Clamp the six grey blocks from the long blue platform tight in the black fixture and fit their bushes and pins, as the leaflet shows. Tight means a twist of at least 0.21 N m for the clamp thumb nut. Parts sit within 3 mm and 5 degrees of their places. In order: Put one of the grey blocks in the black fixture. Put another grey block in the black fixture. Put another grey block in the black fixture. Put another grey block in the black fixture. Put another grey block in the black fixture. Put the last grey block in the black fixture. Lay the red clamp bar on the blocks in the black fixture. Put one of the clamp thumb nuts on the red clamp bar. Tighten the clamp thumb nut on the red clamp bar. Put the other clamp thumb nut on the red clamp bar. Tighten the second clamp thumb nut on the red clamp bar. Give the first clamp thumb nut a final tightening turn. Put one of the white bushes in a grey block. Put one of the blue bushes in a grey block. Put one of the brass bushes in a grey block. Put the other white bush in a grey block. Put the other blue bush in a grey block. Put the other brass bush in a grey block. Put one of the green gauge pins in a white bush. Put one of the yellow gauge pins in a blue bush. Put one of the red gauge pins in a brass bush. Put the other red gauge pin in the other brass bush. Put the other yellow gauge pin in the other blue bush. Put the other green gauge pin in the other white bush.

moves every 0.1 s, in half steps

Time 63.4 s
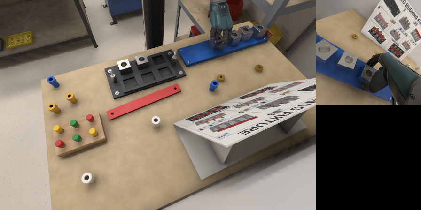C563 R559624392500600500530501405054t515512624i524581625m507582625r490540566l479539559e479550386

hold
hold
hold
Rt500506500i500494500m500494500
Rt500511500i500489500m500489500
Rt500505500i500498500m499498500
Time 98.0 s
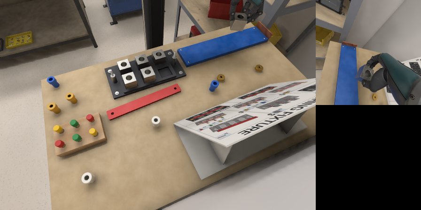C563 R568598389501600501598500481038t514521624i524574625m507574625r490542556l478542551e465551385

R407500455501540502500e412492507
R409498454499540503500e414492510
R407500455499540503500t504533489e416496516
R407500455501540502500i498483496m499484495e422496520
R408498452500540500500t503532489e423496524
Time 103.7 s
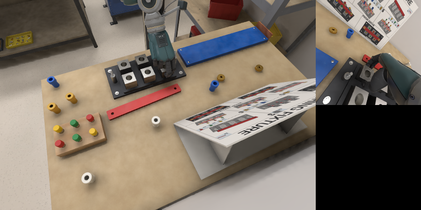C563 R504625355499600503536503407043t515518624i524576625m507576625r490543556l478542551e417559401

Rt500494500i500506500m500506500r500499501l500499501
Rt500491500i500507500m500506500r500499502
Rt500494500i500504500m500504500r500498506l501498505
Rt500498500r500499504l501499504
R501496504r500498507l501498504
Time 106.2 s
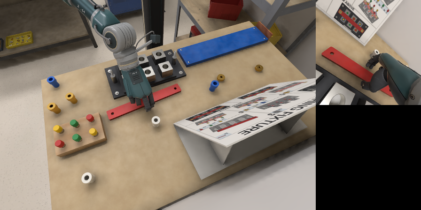C563 R486631324501600499543499410047t515517624i523579625m507579625r490540566l478539559e417561401

R501514504t500497500i501500500m499500500l501500500
Ri500501500
Rm500502501
Rt500495500i500501500
Rt500501500i500497500m500497500
Rt500507500i500491500m500491500
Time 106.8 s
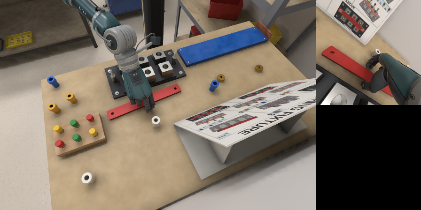C563 R486633324502600499543499410048t515516624i524579625m506580625r490540566l479539559e417562401

Rt500511501i500488500m500488500
Rt500511500i500489500m500489500
Rt500503500i500499500m500499500
Rt501508498i499499499m500498498r500500498l500500499
Rt501516496i499495498m500495497r500500497l500500497
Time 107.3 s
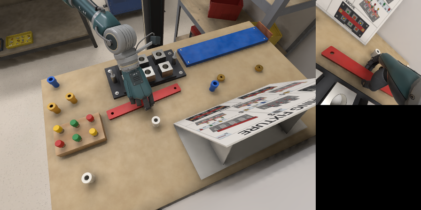C563 R486633324501600499543499410034t515521625i524570625m506570625r490540565l479539559e417562401

Rt501520495i499493498m500493497
R501500502t501520495i499490498m500491497r500500497
R501482502r500500497l501501498
R501460504l501501498
R502430510498502501500m499491497r500500497l501501498
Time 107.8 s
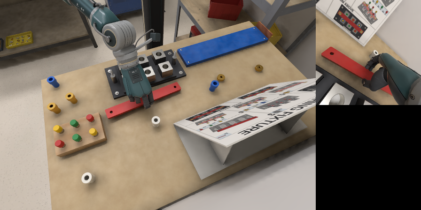C563 R486630324501600499543499410031t515523624i523569625m507569625r490540561l479540555e416561402

R500412522500504500500l500500498
R501408540500504500500r500501497l500500498
R499422558500504500500
R498448578r500501498l500501498e461478532
R497474591500504500500e459482538
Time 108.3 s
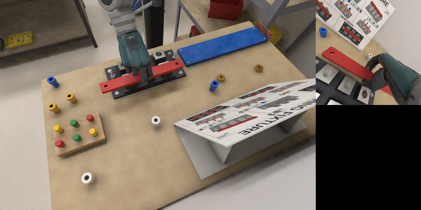C563 R485610339501600499539498408031t515523624i523569625m506569625r490541557l479540552e408554408

R497492596
R498500589r500501499l500501499
R500506566503502501500
R500508545
R501506523r499502499
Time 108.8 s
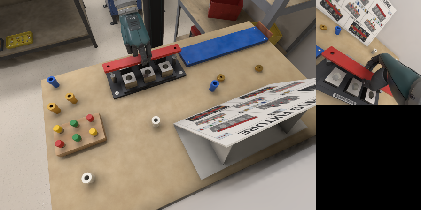C563 R484611356501600499537499407031t515523624i523569625m506569625r490542556l478542551e400553415

hold
hold
hold
R503500503499500498500
R503504503501500497500
R503508503501502497500
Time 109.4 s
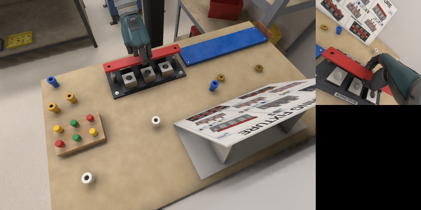C563 R484611356501600499537499407031t515523624i523569625m506569625r490543556l478542551e400554416

R503508503501502497500
R503506503
R503502501
R503502501
R503504501
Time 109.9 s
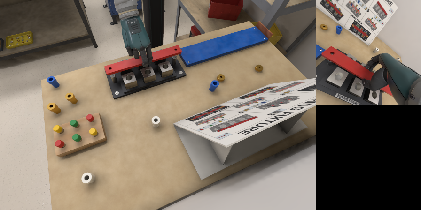C563 R485614356503600500537499407031t515523624i523569625m506569625r490543556l478542551e400554415

R501504502
R501506504
R501508504
R501508504
R501506502
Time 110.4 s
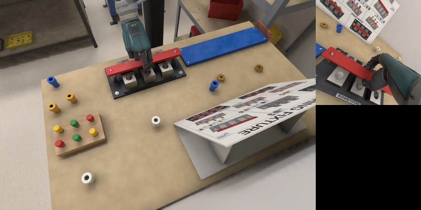C563 R485616356503600500537499407031t515523624i523569625m506569625r490543556l478542551e401555415

R501508504
R501508504
R501508504
R503508501
R501508502
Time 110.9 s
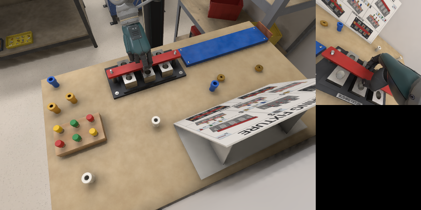C563 R485619356503600500537499407031t515523624i523569625m506569625r490543556l478542551e401556415

R501508504
hold
hold
R501498502
hold
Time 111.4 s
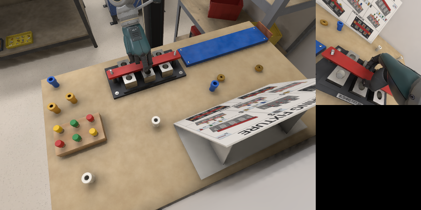C563 R485620356503600500537499407031t515523624i523569625m506569625r490543556l478542551e401556415

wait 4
Rt502520495m500492498
hold
Rt502517496i500492498m500493499
Rt501507499i500497499m500497499
Rt500499500i500501500m500500499
Rm500501499
Rt500498500i500502500m500502500
Rt500498500i500502500m500502500
Rt500496500i500505500m500504500
Rt500493500i500508500m500507500r500499502l500499501
Rt500495500r500498506l501498505
Rm500505500r500498504l500498504
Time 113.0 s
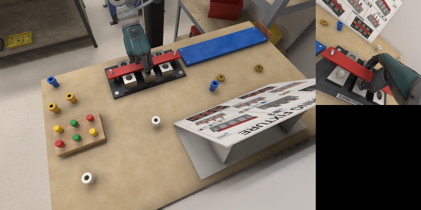C563 R485620356503600500537499407047t515515624i523578625m506577625r490542558l478541552e401556415

Rr500498507l501499506
hold
Rr500499505l501500504
R505484502500496500500
R512464502500492500500
